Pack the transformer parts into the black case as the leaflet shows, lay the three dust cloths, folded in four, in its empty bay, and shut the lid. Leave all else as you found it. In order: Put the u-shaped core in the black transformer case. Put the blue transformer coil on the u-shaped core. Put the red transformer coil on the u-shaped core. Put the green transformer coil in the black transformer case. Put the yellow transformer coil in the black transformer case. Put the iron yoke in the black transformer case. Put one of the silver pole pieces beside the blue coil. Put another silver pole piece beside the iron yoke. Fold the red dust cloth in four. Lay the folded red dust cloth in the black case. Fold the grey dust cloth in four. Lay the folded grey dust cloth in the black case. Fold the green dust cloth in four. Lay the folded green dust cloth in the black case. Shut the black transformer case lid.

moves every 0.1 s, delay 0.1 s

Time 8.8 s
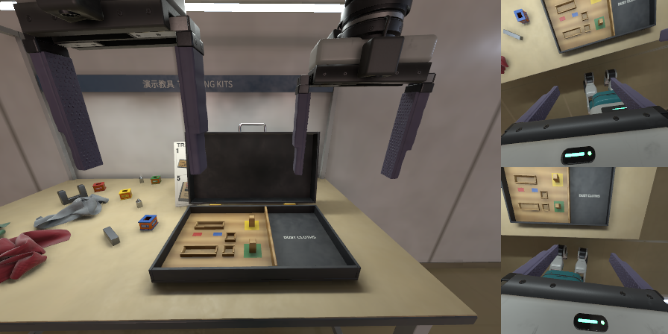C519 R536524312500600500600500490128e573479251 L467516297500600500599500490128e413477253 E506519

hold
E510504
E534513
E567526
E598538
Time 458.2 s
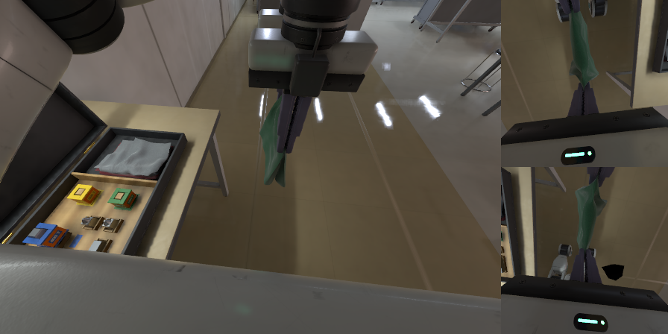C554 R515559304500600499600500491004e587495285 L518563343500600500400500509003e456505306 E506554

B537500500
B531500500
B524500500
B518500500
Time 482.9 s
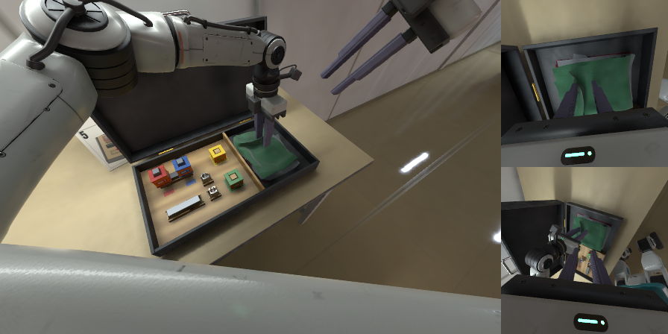C554 R540545336450585515548542423030e616512269 L510605352502600497553497415036e451521309 E506554

L501505499
hold
L500501500
hold
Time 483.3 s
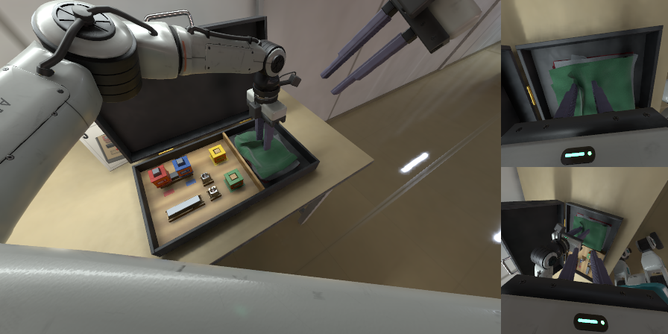C554 R540545336450585515548542423030e616512269 L510608352502600498553497415036e451522309 E506554

hold
L500500500
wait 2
L498495504
L497490507
L498487508500497500500
L500487507501493500500e504491498
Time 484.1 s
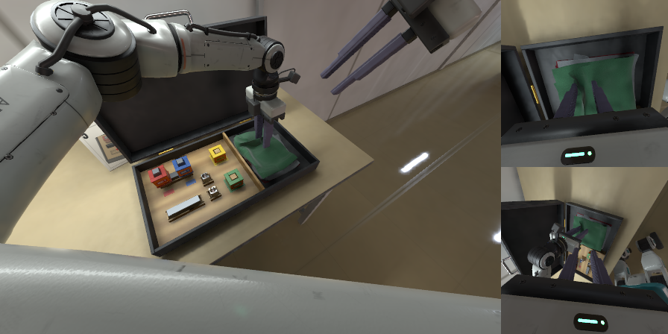C554 R540545336450585515548542423030e616512269 L509605354502600497553497416035e452521309 E506554

L501489506501491501500
L502492505501491501500
L503495504502491501500
L503496505502491501500
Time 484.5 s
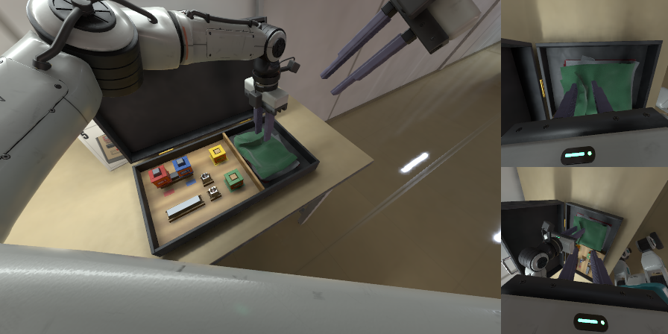C554 R540545336450585515548542423030e616512269 L510601356501600499564499423035e454519308 E506554

L502497505501491501500
L502499504500490500500
L502499504500490500500
L501499504500491500500
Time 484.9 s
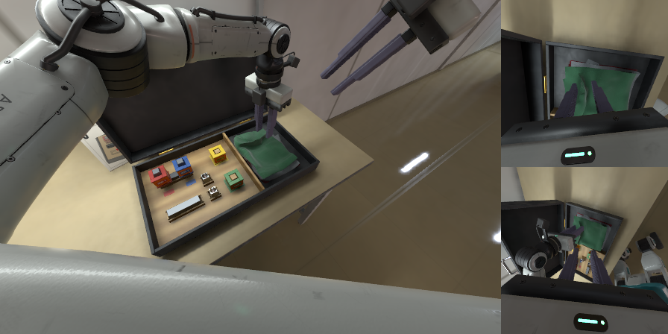C554 R540545336450585515548542423030e616512269 L511600358500600501575500434035e457520307 E506554

L501499504500491500500
L502500504500490500500
L502500504500490500500
L501500504500491500500
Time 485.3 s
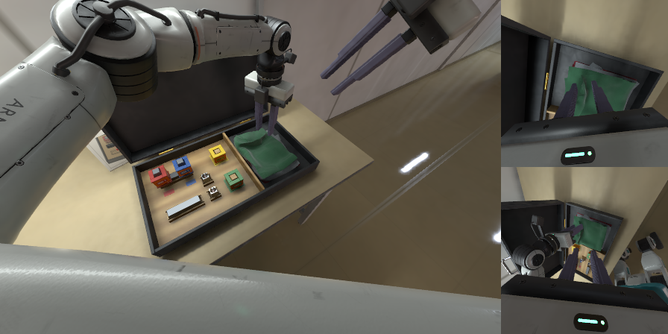C554 R540545336450585515548542423030e616512269 L511599360500600501584500446035e460521307 E506554

L501499504500492500500
L501499504500493500500
L500500503500494500500
L500501502500495500500
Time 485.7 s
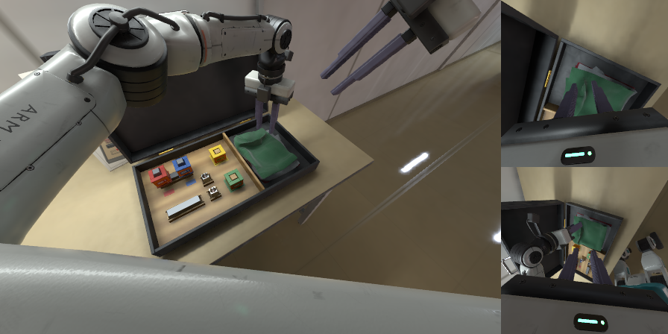C554 R540545336450585515548542423030e616512269 L512599362500600500590500456035e462523306 E506554

hold
hold
hold
L500507499
